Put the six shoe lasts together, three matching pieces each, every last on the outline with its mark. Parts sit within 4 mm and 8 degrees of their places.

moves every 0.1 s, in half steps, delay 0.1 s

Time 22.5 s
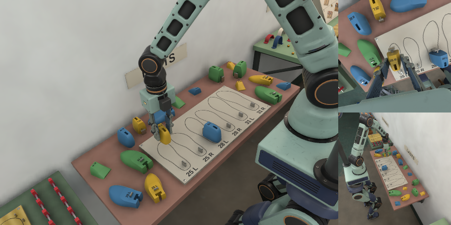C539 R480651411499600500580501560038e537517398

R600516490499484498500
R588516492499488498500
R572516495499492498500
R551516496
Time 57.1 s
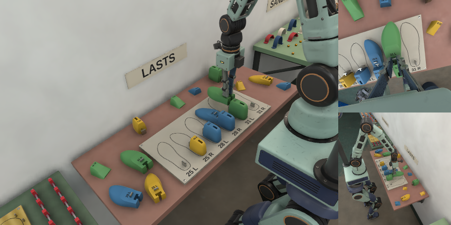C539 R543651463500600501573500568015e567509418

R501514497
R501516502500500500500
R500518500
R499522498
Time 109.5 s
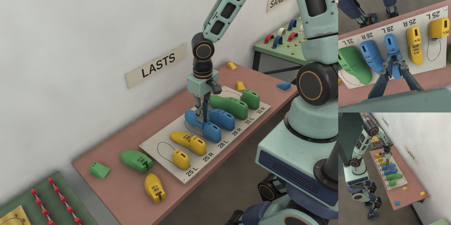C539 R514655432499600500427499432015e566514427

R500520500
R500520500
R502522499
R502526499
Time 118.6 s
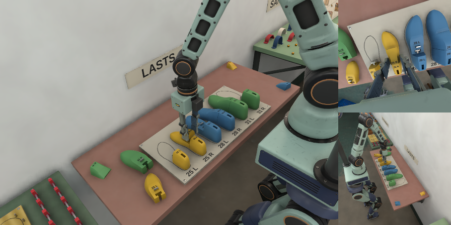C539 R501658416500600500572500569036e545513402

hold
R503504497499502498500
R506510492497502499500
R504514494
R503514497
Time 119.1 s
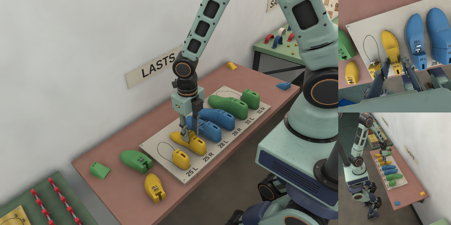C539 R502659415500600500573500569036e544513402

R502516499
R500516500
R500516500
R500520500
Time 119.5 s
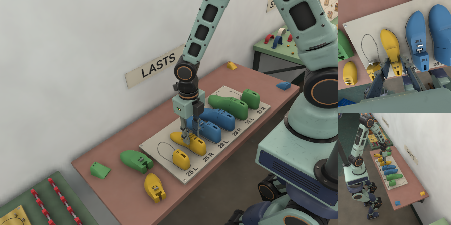C539 R502662414500600500573500569036e541515403

hold
hold
R500506500
R500500500499500498513
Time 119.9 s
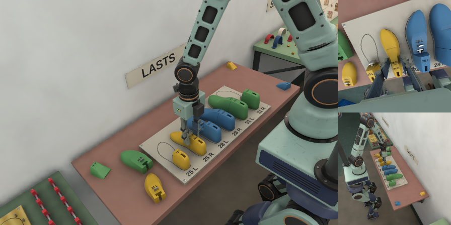C539 R502663414500600500573500569036e541515403

hold
hold
hold
hold
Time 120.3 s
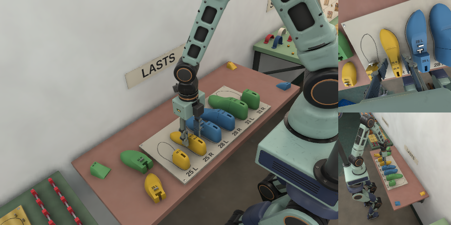C539 R502663415500600500573500569049e541515403

hold
R499484498
R499466496
R491450484
R480446466500502500479
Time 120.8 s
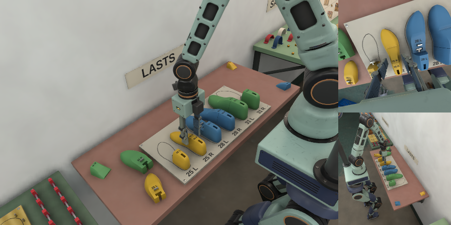C539 R502658414500600500573500569049e546512401

R466458444500506500500
R454478425500510500500
R446498413500514500500
R444514409500516500500
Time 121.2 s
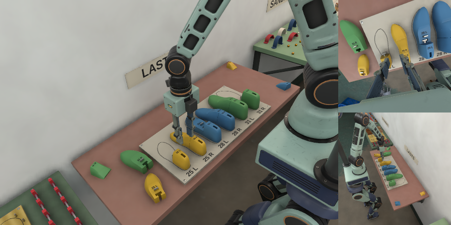C539 R493650400500600500576500565028e545511392

R447524410500516500500
R444528409500516500500
R445530411499516503500
R449528418499514503500
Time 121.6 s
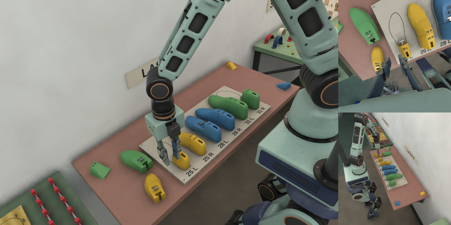C539 R483654382501600501583499556028e536516385

R460526431499510503500
R470522449
R481516468498502501500
R491512484
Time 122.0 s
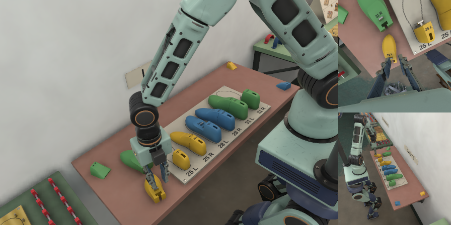C539 R473661366500600500587500549028e527523376

hold
R499502498
hold
hold
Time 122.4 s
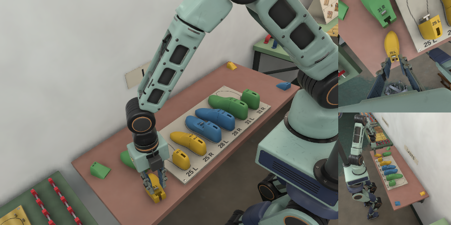C539 R472662365500600500587500549028e527524376

R498508501
R498518501501498502500
R498522501
R500516500
R500510500
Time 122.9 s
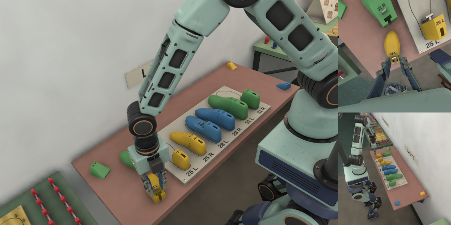C539 R472665365499600500587501550028e525525375

hold
hold
R500502500500500500472
hold
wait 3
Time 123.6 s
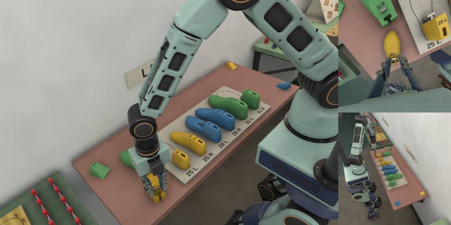C539 R472666365499600500587500550028e524526375

hold
hold
hold
hold
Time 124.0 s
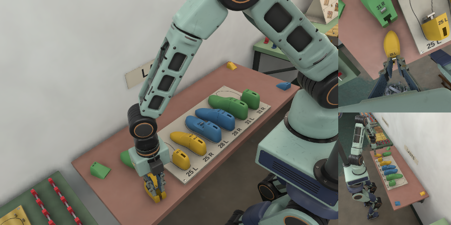C539 R472666365499600500587500550015e524526375

hold
R500490500
R501478502
R501458508
R504440518
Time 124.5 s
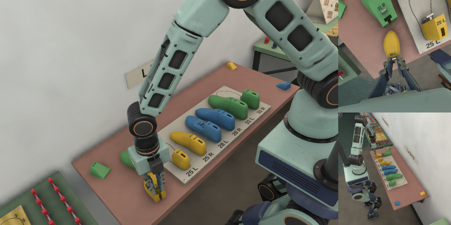C539 R472663365499600500587501550015e527523376

R511428539500496500500
R518430559500490500500
R525444580499484498500
R529464594501480497500
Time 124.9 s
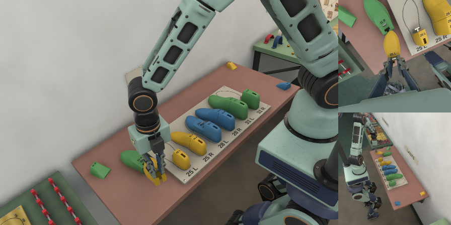C539 R474650373499600500585501553015e535516381

R529482600502480499500
R529496600502480499500
R523516581502484499500
R515532558502490499500
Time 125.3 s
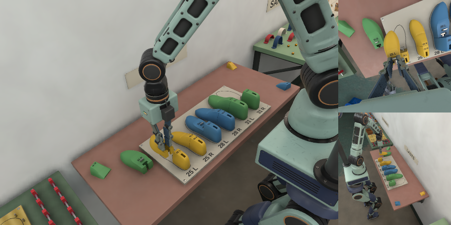C539 R481645397499600500575501566015e542513393

R511536532
R505530515
R502522506
R498512501
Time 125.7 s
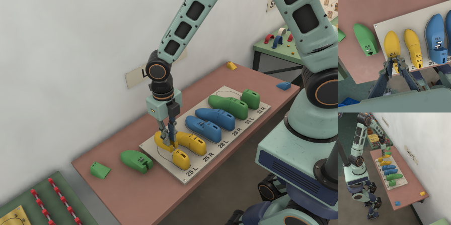C539 R483653403500600500573500569015e539515395

R499506498
hold
hold
hold
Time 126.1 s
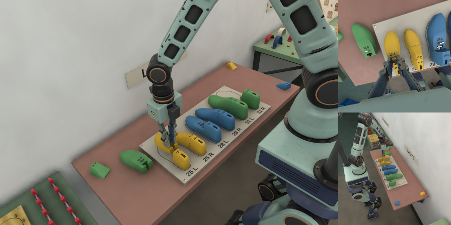C539 R483654403500600500573500568015e538515395

R504506494500504500500
R509512491500506500500
R508514493
R503514497
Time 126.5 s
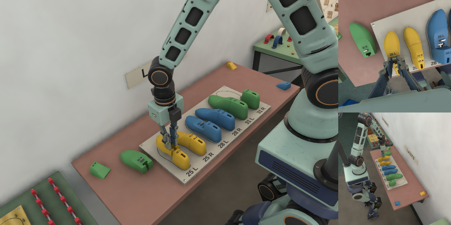C539 R485656402500600500575500567015e537516395

R500516500
R500518500
R500518500
R501522502
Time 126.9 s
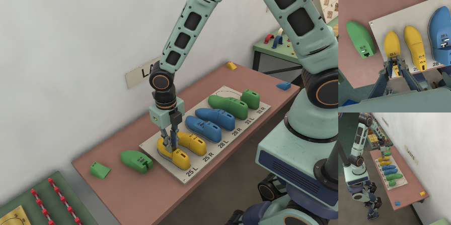C539 R484659402500600500575500567015e535518395

R503524501
R502524499
R502526499
R502524499
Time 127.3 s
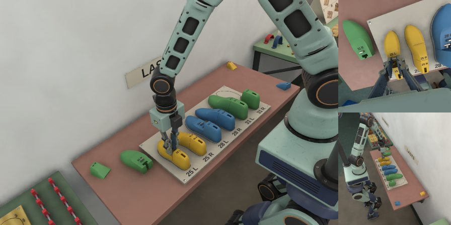C539 R484663402500600500575500567015e532520396

R502518499
hold
hold
R503508501
R503502501498500501512
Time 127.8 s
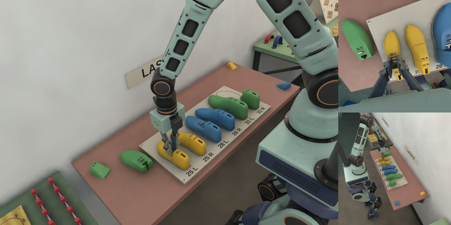C539 R484663402499600501575500567015e532520395

hold
hold
R500502500
hold
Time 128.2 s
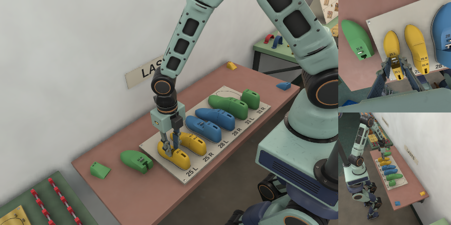C539 R485663402499600500575501567027e532520396

hold
R497492499
R495480497
R484466495
R468464492
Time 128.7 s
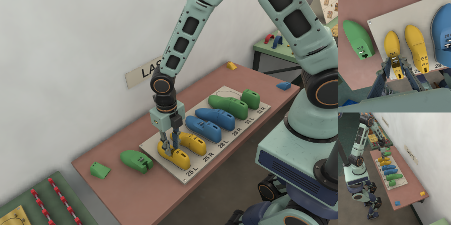C539 R484661402499600500575501567027e534519396

R446476484502496499500
R429492477501492497500
R424506475499490498500
R427512478500490500500
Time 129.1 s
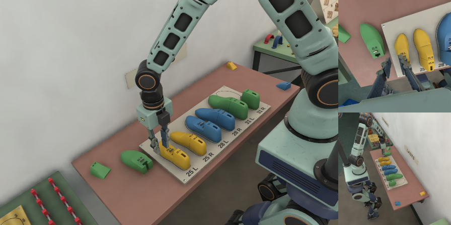C539 R471656398500600500572500569027e529522393

R442514484501494502500
R460514488
R477512493499498503500
R486510496
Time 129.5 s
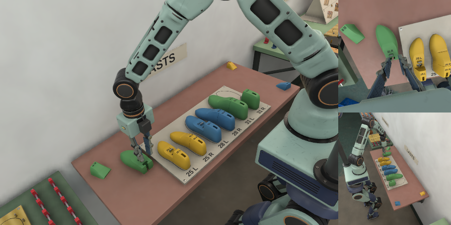C539 R460659394500600500569500572027e522528392

hold
hold
hold
hold
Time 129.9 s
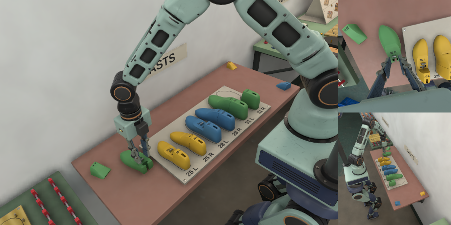C539 R459660394500600500569500573027e522529392

hold
R500510500
R501518502
R501520502
R500518500
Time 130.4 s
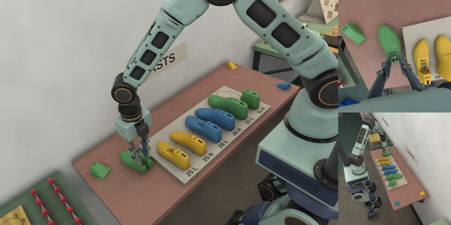C539 R459662394499600500569500573027e520530392

R500512500
hold
R500500500
R500502500500502500473
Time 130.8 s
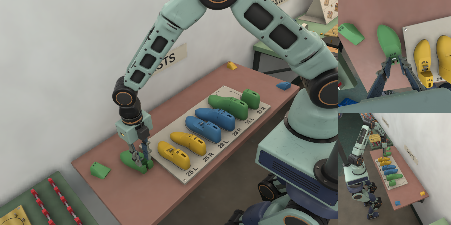C539 R459664394499600500569500573027e520531392

hold
hold
R500500500
hold
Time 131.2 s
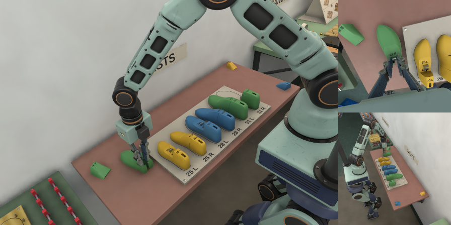C539 R459665394500600500569500572015e519531392

hold
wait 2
R500490500
R503478501
R512460511
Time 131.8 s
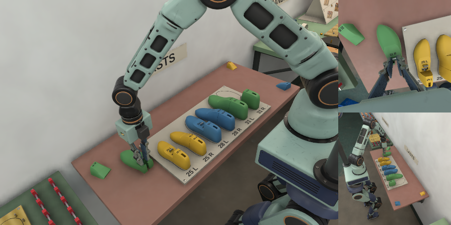C539 R459663394500600500569500572015e521530392

R524446522
R544444538
R565450554502500499500
R577462567
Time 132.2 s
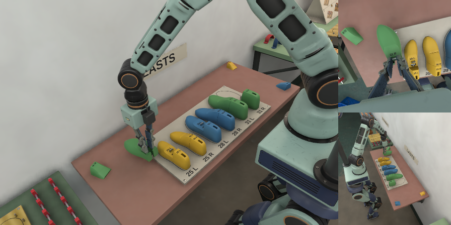C539 R466653400499600500569501572015e528523394

R582474570
R582484568
R582488570501502497500
R583490571
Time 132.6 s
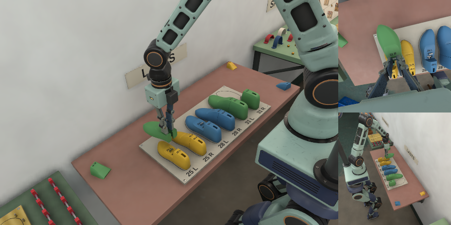C539 R486647417499600500570500572015e544513401

R583490571500502500500
R582490570500502500500
R582490570501502497500
R582490570
